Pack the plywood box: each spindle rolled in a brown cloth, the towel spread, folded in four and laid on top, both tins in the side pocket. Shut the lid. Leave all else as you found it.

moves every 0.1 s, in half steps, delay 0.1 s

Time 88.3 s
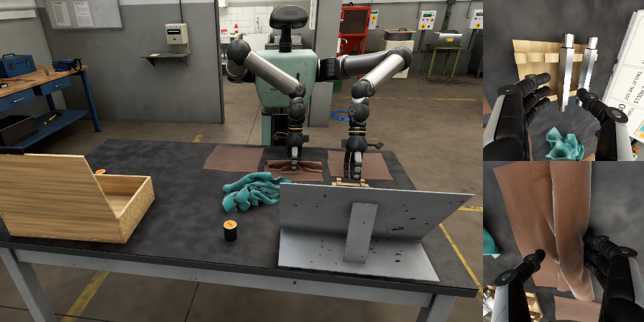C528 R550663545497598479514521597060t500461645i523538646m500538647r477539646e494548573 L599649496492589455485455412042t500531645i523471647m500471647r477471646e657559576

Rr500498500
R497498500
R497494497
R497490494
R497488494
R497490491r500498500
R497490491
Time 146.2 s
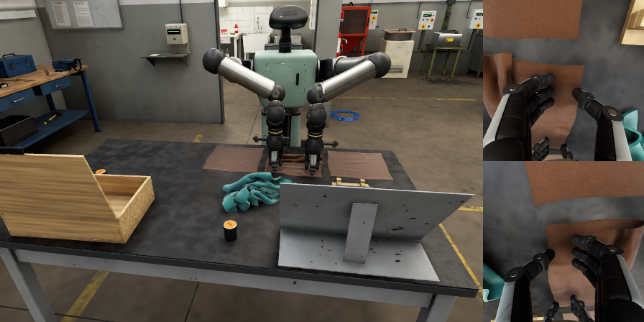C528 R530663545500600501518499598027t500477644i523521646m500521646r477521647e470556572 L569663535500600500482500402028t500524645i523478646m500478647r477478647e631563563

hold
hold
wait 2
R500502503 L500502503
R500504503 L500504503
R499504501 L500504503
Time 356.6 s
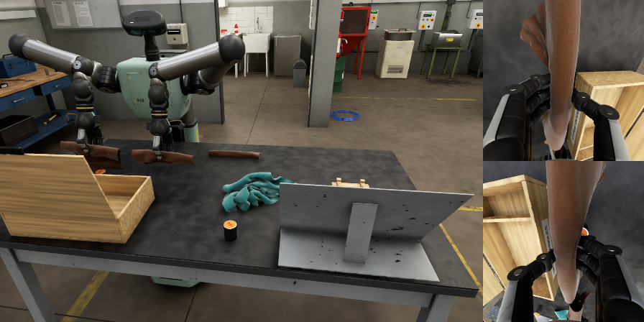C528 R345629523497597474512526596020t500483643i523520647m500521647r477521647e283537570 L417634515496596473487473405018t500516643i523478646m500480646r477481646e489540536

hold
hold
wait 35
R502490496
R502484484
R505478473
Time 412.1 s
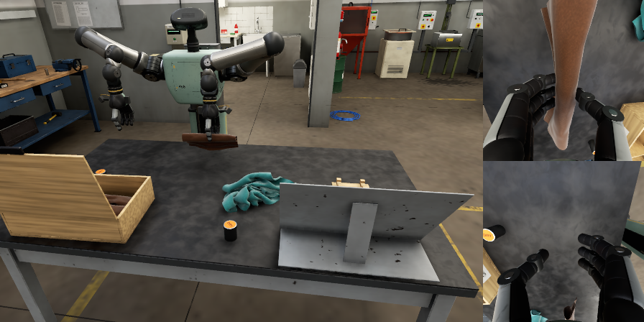C528 R357626584500600499517501599047t500467645i523531647m500531647r477531647e313536642 L456635564498598479486479403023t500524644i523483646m500484647r477483647e527542594

L436472475491500503500e440482483
L437474477493500501500e438484484
L437472477493500501500e437486485
L440472477493498501500e440488488
L444474478493498501500e445490491
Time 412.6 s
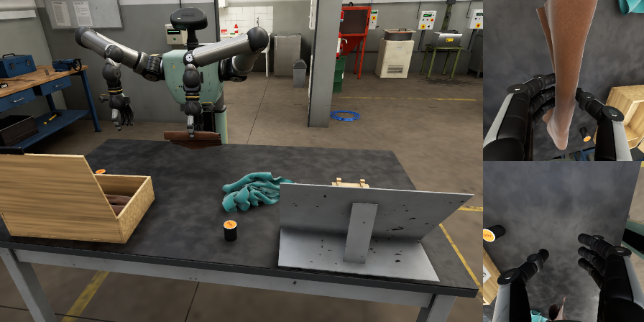C528 R357626584500600499517501599047t500467645i523531647m500531647r477531647e312536642 L439629557497596474487473405023t500524644i523483646m500484647r477483647e510538591

L451478483494500503500e453492494
L461482487494500503500e463494496
L468482489e468494498
L479486492496500501500e476496498
L485488495e483498499
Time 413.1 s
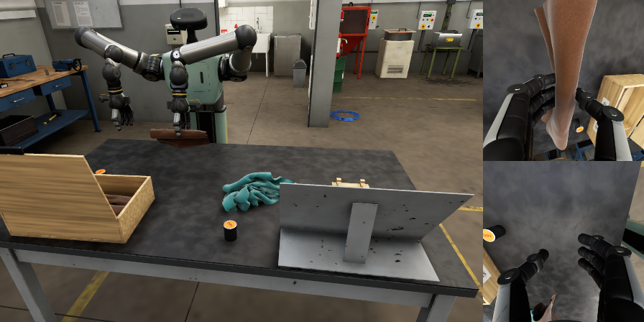C528 R357626584500600499517501599047t500467645i523531647m500531647r477531647e312536642 L428625553496595470487470406023t500524644i523483646m500484647r477483647e500536590

Le490502498
hold
hold
hold
hold
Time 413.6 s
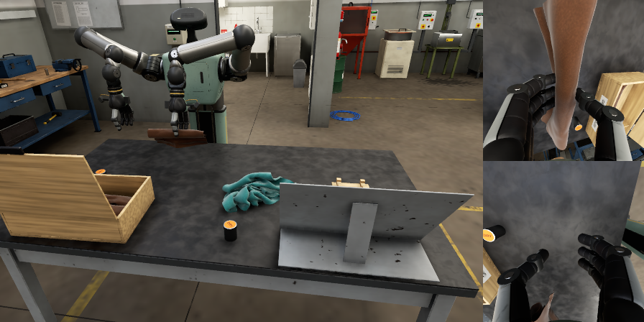C528 R357626584500600499517501599047t500467645i523531647m500531647r477531647e312536642 L427625552496595469487469406023t500524644i523483646m500484647r477483647e499536590

L503496503
hold
hold
L503494503
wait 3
B502499500
B504498500
B505498500
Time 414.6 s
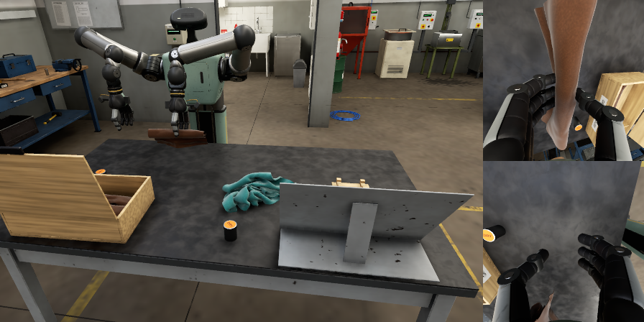C528 R357626584500600499517501599047t500467645i523531647m500531647r477531647e312536641 L427625552496595469487469406023t500524644i523483646m500484647r477483647e499536589

B506498500
B507497500
B508497500
B509496500
B510496500
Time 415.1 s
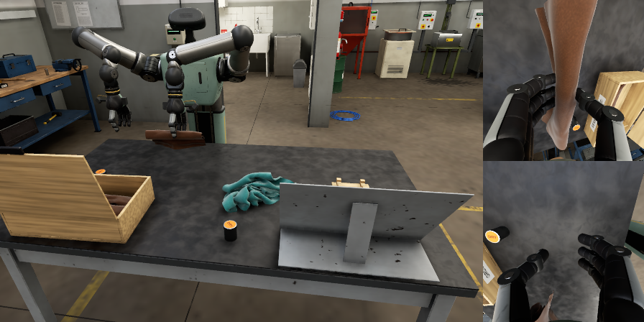C528 R355626580500600499517501599047t500467645i523531647m500531647r477531647e310536637 L425625549496595469487469406023t500524644i523483646m500484647r477483647e497536585

B510496500
B509496500
B509496500
B509497500
B508497500
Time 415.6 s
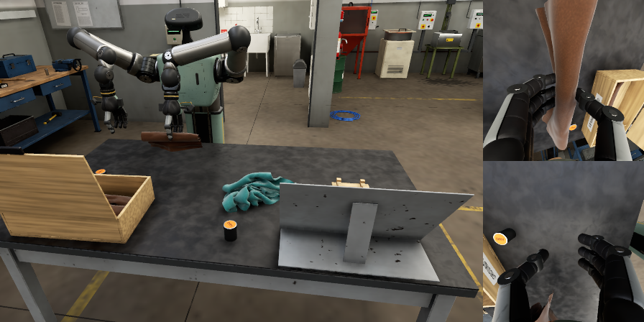C528 R352626575500600499517501599047t500467645i523531647m500531647r477531647e307536633 L422625544496595469487469406023t500524644i523483646m500484647r477483647e494536580

B507497500
B506498500
B505498500
hold
B501499500
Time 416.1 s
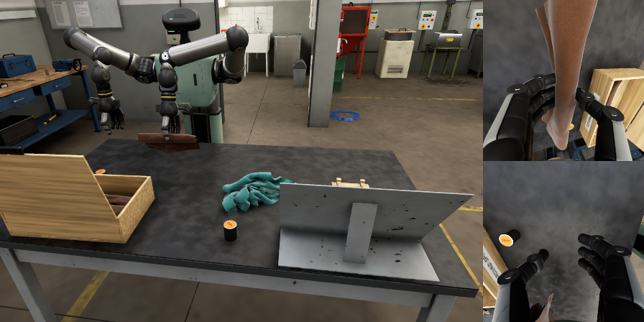C528 R350626572500600499517501599047t500467645i523531647m500531647r477531647e305536630 L420625541496595469487469406023t500524644i523483646m500484647r477483647e493536578

hold
B502499500
B503499500
B505499500
B506498500
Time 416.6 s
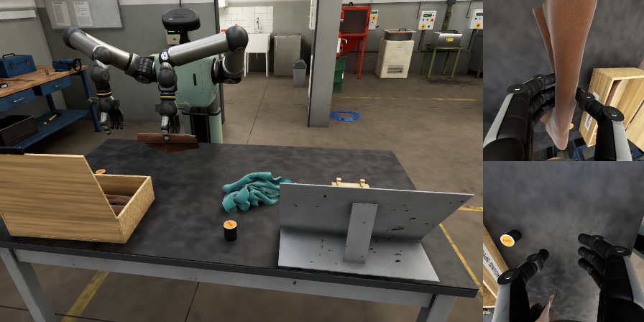C528 R349626571500600499517501599047t500467645i523531647m500531647r477531647e305536629 L420625540496595469487469406023t500524644i523483646m500484647r477483647e492536577

B507497500
B507497500
B508496500
B509496500
B510496500
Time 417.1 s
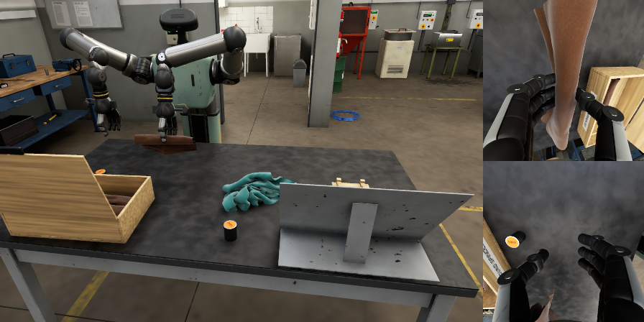C528 R347626568500600499517501599047t500467645i523531647m500531647r477531647e302536625 L417625536496595469487469406023t500524644i523483646m500484647r477483647e489536573

B510496500
B509496500
B508497500
B508497500
B507497500
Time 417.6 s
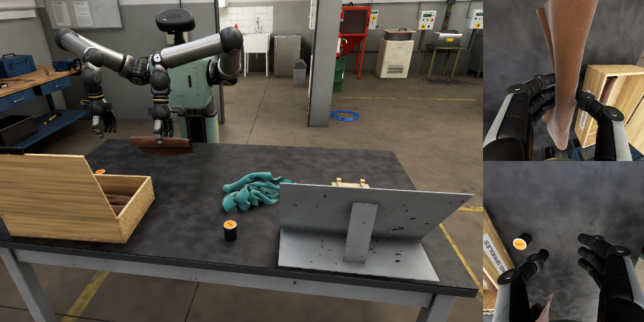C528 R344626563500600499517501599047t500467645i523531647m500531647r477531647e299536621 L414625532496595469487469406023t500524644i523483646m500484647r477483647e487536568

B506498500
B505498500
B504498500
hold
hold
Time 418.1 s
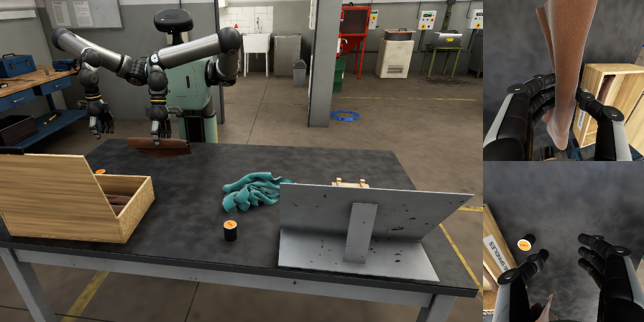C528 R343626560500600499517501599047t500467645i523531647m500531647r477531647e298536618 L413625529496595469487469406023t500524644i523483646m500484647r477483647e485536566

B501500500
B503499500
B504498500
B506498500
B507497500
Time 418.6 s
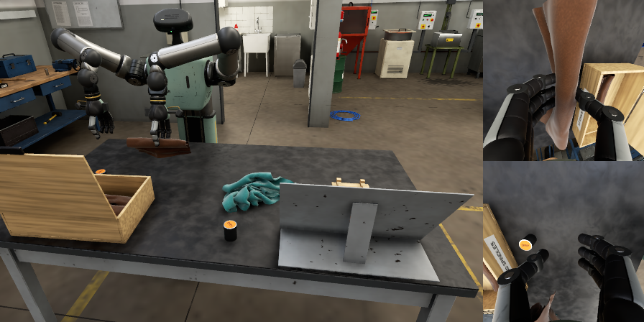C528 R342626559500600499517501599047t500467645i523531647m500531647r477531647e297536617 L412625528496595469487469406023t500524644i523483646m500484647r477483647e484536565

B508497500
B508497500
B509496500
B510496500
B510496500
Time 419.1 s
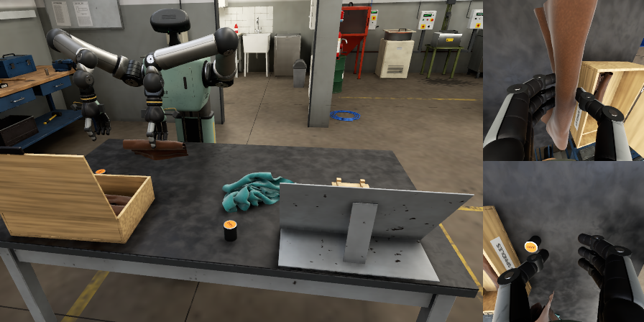C528 R340626556500600499517501599047t500467645i523531647m500531647r477531647e295536613 L410625524496595469487469406023t500524644i523483646m500484647r477483647e482536561

B509496500
B509496500
B508497500
B507497500
B506498500
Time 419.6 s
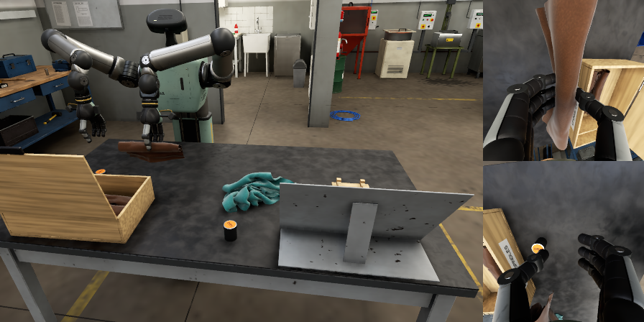C528 R336626551500600499517501599047t500467645i523531647m500531647r477531647e292536608 L407625519496595469487469406023t500524644i523483646m500484647r477483647e479536556

B506498500
B504498500
hold
B501500500
hold
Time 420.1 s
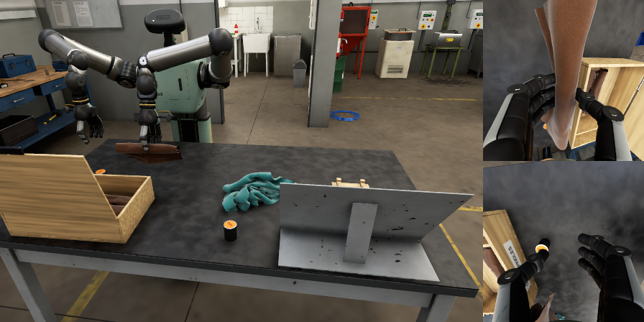C528 R335626549500600499517500599047t500467645i523531647m500531647r477531647e291536607 L405625517496595469487469406023t500524644i523483646m500484647r477483647e478536554

B502499500
B504498500
B506498500
B506498500
B507497500
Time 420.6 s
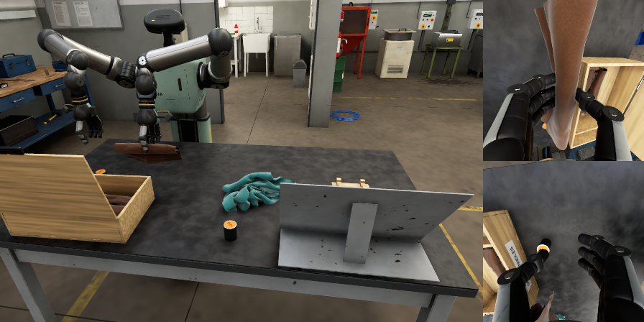C528 R334626547500600499517501599047t500467645i523531647m500531647r477531647e290536604 L405625515496595469487469406023t500524644i523483646m500484647r477483647e477536552

B508496500
B509496500
B509496500
B510496500
B510496500
